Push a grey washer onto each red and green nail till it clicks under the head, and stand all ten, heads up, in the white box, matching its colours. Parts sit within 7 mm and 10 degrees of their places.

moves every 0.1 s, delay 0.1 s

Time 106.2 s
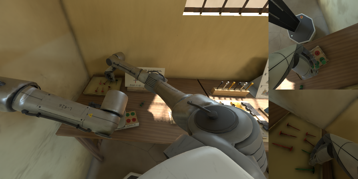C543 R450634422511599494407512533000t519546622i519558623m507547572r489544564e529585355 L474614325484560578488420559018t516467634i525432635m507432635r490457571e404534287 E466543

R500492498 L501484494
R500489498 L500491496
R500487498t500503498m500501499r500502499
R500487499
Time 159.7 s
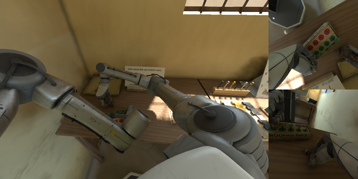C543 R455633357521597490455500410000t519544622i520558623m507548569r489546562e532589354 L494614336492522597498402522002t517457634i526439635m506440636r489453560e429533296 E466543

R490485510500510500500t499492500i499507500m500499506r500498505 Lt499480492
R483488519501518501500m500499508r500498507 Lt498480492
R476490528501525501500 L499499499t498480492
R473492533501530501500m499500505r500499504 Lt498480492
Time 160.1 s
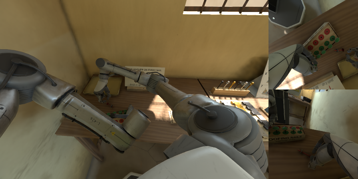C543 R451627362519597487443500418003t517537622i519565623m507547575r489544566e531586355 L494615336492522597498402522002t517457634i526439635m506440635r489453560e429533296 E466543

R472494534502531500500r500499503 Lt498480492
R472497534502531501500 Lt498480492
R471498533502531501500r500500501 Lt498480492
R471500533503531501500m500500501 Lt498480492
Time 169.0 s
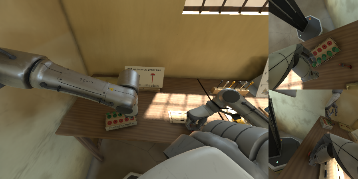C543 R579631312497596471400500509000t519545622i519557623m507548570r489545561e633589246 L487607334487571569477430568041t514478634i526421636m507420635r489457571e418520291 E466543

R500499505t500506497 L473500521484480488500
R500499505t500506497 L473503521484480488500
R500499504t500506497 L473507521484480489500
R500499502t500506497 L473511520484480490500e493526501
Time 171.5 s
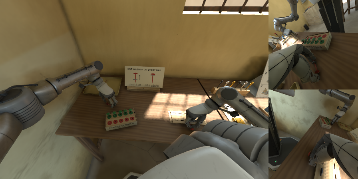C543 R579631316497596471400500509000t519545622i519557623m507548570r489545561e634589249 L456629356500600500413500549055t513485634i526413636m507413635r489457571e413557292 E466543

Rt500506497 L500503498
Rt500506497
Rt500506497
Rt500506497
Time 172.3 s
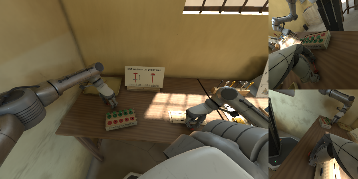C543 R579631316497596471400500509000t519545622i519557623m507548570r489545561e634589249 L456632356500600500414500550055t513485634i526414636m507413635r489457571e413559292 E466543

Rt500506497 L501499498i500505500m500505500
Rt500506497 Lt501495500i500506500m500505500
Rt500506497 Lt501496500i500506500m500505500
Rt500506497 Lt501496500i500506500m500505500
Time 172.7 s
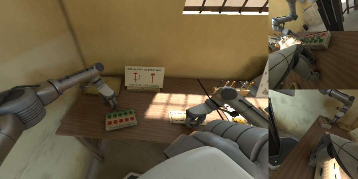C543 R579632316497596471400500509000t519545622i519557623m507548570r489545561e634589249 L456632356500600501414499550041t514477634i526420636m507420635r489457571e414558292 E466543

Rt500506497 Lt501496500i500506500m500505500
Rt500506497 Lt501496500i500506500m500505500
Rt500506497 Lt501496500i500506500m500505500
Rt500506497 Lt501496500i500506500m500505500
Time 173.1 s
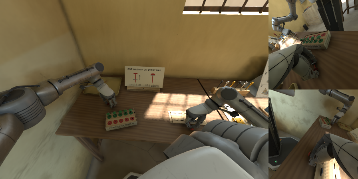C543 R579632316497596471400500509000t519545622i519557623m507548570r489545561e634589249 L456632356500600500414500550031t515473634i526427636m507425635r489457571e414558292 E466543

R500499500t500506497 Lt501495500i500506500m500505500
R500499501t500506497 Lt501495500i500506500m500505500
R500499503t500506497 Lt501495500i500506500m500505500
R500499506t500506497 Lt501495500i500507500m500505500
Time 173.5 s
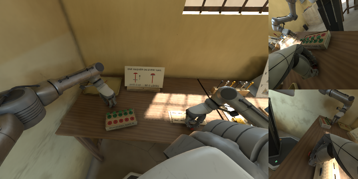C543 R579632316497596471400500509000t519545622i519557623m507548570r489545561e634589249 L456632356500600500414500550018t516468634i526435636m507432636r489457571e414558292 E466543

R501499507499499500500t500506497 Lt501495500i500507500m500506500
R501499506t500506497 Lt501495500i500507500m500506500
R500499504t500506497 Lt501495500i500506499m500506500
R500498501t500506497 Lt500499500i499503499m500506500
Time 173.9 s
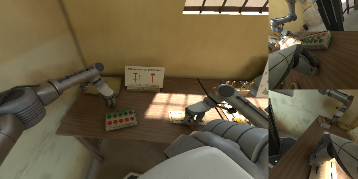C543 R579632319497595470400500508000t519545622i519557623m507548570r489545561e634589253 L456632356500600500414500550007t516463635i526442637m507438636r489457571e414558292 E466543

R500496499t500506497 Lt501494498i499505498m500502498
R500493499t500506497 Lt502485495i498507497m500505496r500500498
R500491499502500500500t499506497 Lt503476491i497511496m499508495r500500497
R500488498503500500500t499506497 Lt503476490i496512495m499510495r500500497
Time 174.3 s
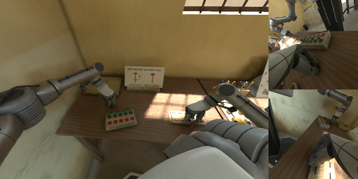C543 R580630320497596471400500508000t519545622i519557623m507548570r489545561e634589254 L456632356500600500414500550003t516462634i526444636m507440635r489457570e413558292 E466543

R499487497504500500500t499506497 Lt502477491i496512495r500500497
R499487497505500500500t499506497 Lt502479492i496513495r500500497
R500490498504500500500t499506497 Lt502479492r500500497
R500493499502500500500t499506497 Lt502479492r500500497
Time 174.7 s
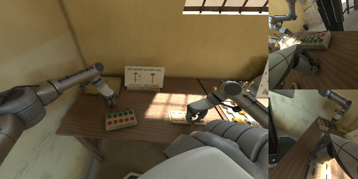C543 R579625319498597477400499508000t519545622i519557623m507548570r489545561e635587252 L456632356500600500414500550002t517460634i525443636m506441635r490456566e414558292 E466543

R500495499t499506497 Lt502479492i498514494r500499497
R500495499t499506497 Lt501479492r500499497
R500496499t499506497 Lt501479492
Rt499506497 Lt501478492r500499498
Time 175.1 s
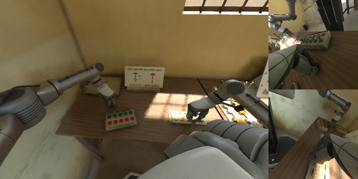C543 R580623320498597478400499508000t519545622i519557623m507548570r489545561e635587251 L456632356500600500414500550002t517460634i526444636m506441635r489456562e414558292 E466543

R499498498t499506497 Lt501478492i496512495
Rt499506497 Lt501478491r499499499
Rt499506497 Lt501478491r499498499
R500499499t499506497 Lt501478491m500508496
Rt499506497 Lt501478491i496513495
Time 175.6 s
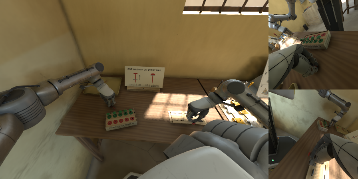C543 R579623319498597478400499508000t519545622i519557623m507548570r489545561e635586251 L456632356500600500414500550002t517460634i526444636m506441635r489455561e414558292 E466543

R496495503501501500500t499506497 L500496499t501478492
R490487509501503500500t499506497 L500490498t501479492
R481479519500506500500t499506497 L500481495501502501500t501479492
R471474529500509499500t499506497 L500471489503505502500t501479491
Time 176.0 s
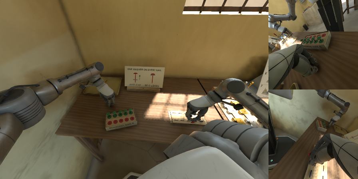C543 R578621321497598478400499510000t519545622i519557623m507548570r489545561e635586254 L456631356500600501414499550002t517460634i525443636m507441635r488453560e413557292 E466543

R464475536500511500500t499506497 L502462481505509505500t501478491e479467494
R460480538501512500500t499506497 L504458471508515508500t500479491e477456491
R459488539501513500500t499506497 L506463464510519510500t500479492
R457497538501513501500t499506497 L506472462511521511500t500479492
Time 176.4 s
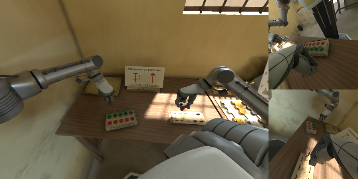C543 R564611336495597478403501525000t519545622i519557623m507548570r489545561e636583272 L457616349493599509421489561002t517460634i525443636m507441635r488453560e404544289 E466543

R454507535501514501500t499506497 L506484464511521511500t500479492
R453515531501514500500t499506497 L506495466511521511500t500479492
R451521526502513500500t499506497e481515536 L506501471509518509500t500479491
R450525520502513501500t499506497e476524532 L504502478506513506500t500479491
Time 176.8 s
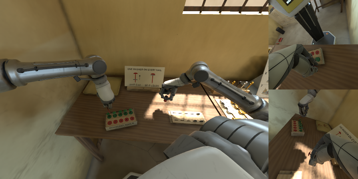C543 R544613351491597479410501543000t519545622i519557623m507548570r489545561e632582292 L459608336483594530447466577002t517460634i525443636m507441635r488453560e397530284 E466543

R448527513502513501500t499506497e473531528 L502501487503507503500t500479491
R446527507502512501500t499506497e467539524 Lt500479492
R452525502502510501500t499506497 Lt500479492
R463523498502508501500t499506497 L500499499500500500500t500479492
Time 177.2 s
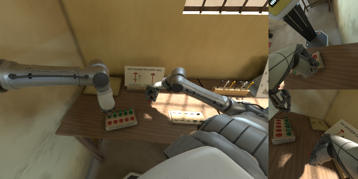C543 R526623358488597481418501557000t519545623i519557623m507548570r489545561e621594305 L461609330481591538459458581002t517460633i525443636m507441635r488453560e397528283 E466543

R478519496t499506497 Lt500479492
R491513497501502500500t499506497 Lt499479492
R498507498t499506497 Lt499479492
Rt499506497 Lt499479492
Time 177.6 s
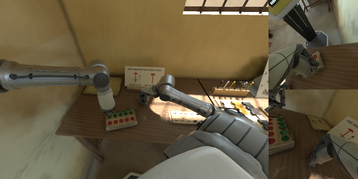C543 R513633358486598483423500564000t519545623i519557623m507548570r489545561e613605307 L461609330481591538459458581002t517460634i525444636m507441635r488453560e397528283 E466543

Rt499506497 Lt499479492
Rt499506497 Lt499479492
Rt499506497 Lt499479492
Rt499503499i500499500 L500499497503500501500t499479492
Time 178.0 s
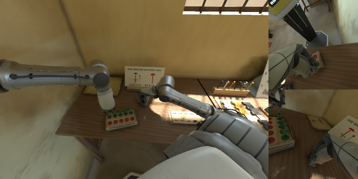C543 R512634358486598484423500564000t519545622i519557623m507548570r489545561e613605306 L461609330481591538459458581002t517460634i525444636m507441635r488453560e397528283 E466543

Rt500500501i500499500 L501497496506500503500t499479492
Rt500499500i500501500 L502495493511500506500t499479492
L504494490517500508500t499479492e504479497
R500497499t500498500i500502500 L505495488520500510500t499479492
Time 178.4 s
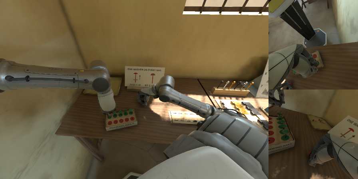C543 R512633358486598484423500564000t519545623i519557624m507548570r489545561e613605306 L461608329477586545461449577002t517460634i525444636m507441635r488453560e397525283 E466543

R500491499t500498500i500502500 L505496487521500510500t499479492
R495487501500498500500t499494500i499505500m500500501r500500501 L505499487521500510500t499479492
R486486505500496500500t499492500i499508500m500498504r500499505 L505502487520500510500t498479492m499508497
R473488511500492500500i499506500m500497505r500498507 L505505487520500510500t498479492
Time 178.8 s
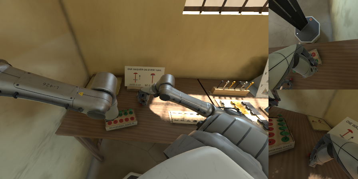C543 R512631358486598484423500564000t518543623i520559624m507548570r489545561e612604309 L462606326467568566469426560002t517460634i525444636m507441635r488453560e401517283 E466543

R460490517501487500500m500497505r500498507 L505507488521500509500t498479492
R451492522501484500500m500500502r500499505 L505509488519500508500t498479492
R446493523501483500500m500500503e449499546 L504510489516500507500t498479492i497512495
R445494523501483501500r500500502e444500542 L503509492511500505500t498479492
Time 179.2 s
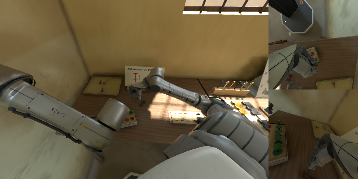C543 R497627366490598482413500549003t517536623i518566624m507545576r489543569e600602325 L465608322458537583482407533002t517461634i525444636m506441635r488453560e411521288 E466543

R446495523501483501500e443498537 L502506495505500503500t498479492
R446496523501483501500m500501502 L501504498502500501500t498479492
R446498522501483500500 L500503499t498479492
R445499522501483500500 L499503499t498479492
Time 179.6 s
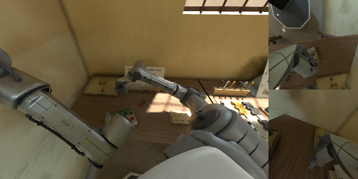C543 R477625374494598480404500529003t517536623i518566624m507545578r489543571e576600342 L466610320456526586487403523002t517461634i525444636m506442635r488453560e416525291 E466543

R445499523501483501500m500501501 L499503499t498479492
R446500523502483501500m500501501 L500504498t497479492
R447502522502483501500 L500504498t497479492
R455503518502486501500m500501501 L500504498t497479492
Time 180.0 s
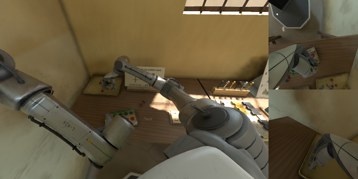C543 R452625386500598480400500501004t517536623i518566624m507546579r489543571e549594352 L466612320456526586487403522002t517461634i525444636m506442635r488453560e417526292 E466543

R468503511501490501500 Lt497479492
R483502505501495500500 L501501498t497479492i498512495
R494501501501498500500 Lt497479492
Lt497479492
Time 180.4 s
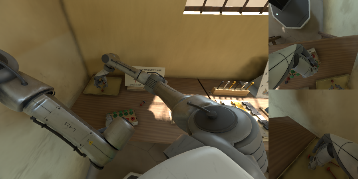C543 R438627392503598480401499485004t517536623i518566624m507547580r489543571e529587354 L466614320456526586487403523002t517461634i525444636m506442635r488453560e418528292 E466543

R500499499 Lt497479492i497511496
L499499499t497479492i497510496m500508496
R499501499 L499500499t497479492
R499504499 L499501499t497479492
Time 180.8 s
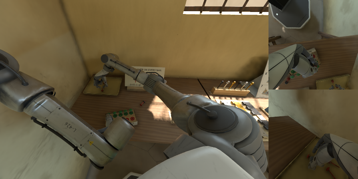C543 R437627392502598481401499484004t517536623i518566624m507547580r489543571e528587354 L466614320456526586487403523002t517461634i527444636m507441635r488453560e417528292 E466543

L500501498t497479492
Lt497479492
R500499498 Lt497479492
Lt497479492
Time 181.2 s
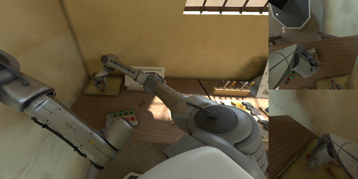C543 R437629392502598481401499484004t517536623i518566624m507547580r489543571e527587354 L466614320456526586487403523002t517461634i527444636m507441635r488453560e418528292 E466543

R500501498 Lt497479492
R500503499 L500500499t497479492
R500506499500499500500 L500501499t497479492
R500508498501499499500 L500501498t497479492
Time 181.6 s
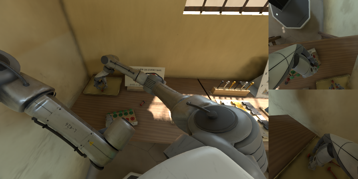C543 R437630393502598481401499484004t517536623i518566624m507547580r489543571e527588354 L466615320456526586487403523002t517461634i527444636m507441635r488453560e418528292 E466543

R500507498 L500501498t497479492
R500505498 Lt497479492
R500503499 Lt497479492
Lt497479492
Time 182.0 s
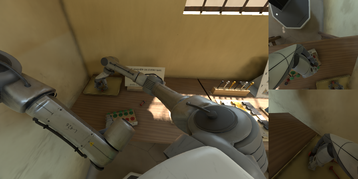C543 R437633392503598482401500483004t517536623i518566624m507547580r489543571e527588353 L466615319456526586487403523002t517461634i527444636m507441635r488453560e418529292 E466543

Lt497479492
Lt497479492
Lt497479492
Lt497479492
Rt500503499i500498500 Lt498486495i497507497m499505497
Rt501506499i500495500 L499498499499500499500t499497499i499502499m500501499
Rt501506500 L499498499497500498500t500501500i500499500m500499500
Ri501495500 L499498499494500498500
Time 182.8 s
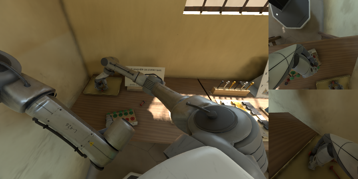C543 R437633393503598482401500483003t517537622i518565624m507547580r489543571e526589353 L466615319457526586487404523002t517461634i527444636m507441635r488453560e417529292 E466543

Rt501504500i501495500 L499498499492500497500t500501500i500499500m500499500
Rt501505500i501495500 L498496500491501496500m500499500
Ri500495500 L497497500489501495500t499503500i500496500m500496500
Rt500502499i500498498r500500499 L497499501487500494500t499507500i501488500m500493500r500502504
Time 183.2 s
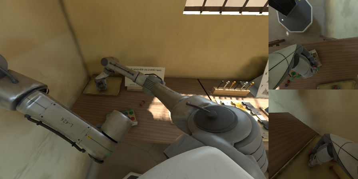C543 R437633393503598482401500483000t518543622i520559624m507547580r489543571e526589353 L466615320458536583483407532006t516463634i527442636m508439636r488453560e413526290 E466543

R500499498t500504498i500496497m500500497r500500497 L498501501487500493500i499489499r500501505
Ri501496497 L499502501488500494500t499503500i498494499r500501506
Rt501506498i501495498m500500496r500500497 L500501500490500495500m499499500r501501506
R500499498m500500497r500500497 L502501495t500498500r501501505
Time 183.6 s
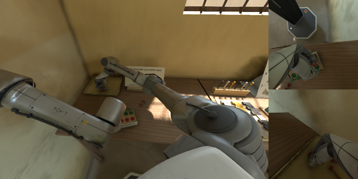C543 R437633393503598482401500483000t519544622i519558623m507547579r489543570e527589353 L465616320462554575476416548020t515469634i527432636m508433635r489454564e407523287 E466543

R500498498t500505498m500500497r500500497 L504500490t500498500r500502504
R500496498t500505498m500500497r500500497 L505498487r500501503
R500493498t500505498m500500497r500501497 L505493487
R500488499 L505485488
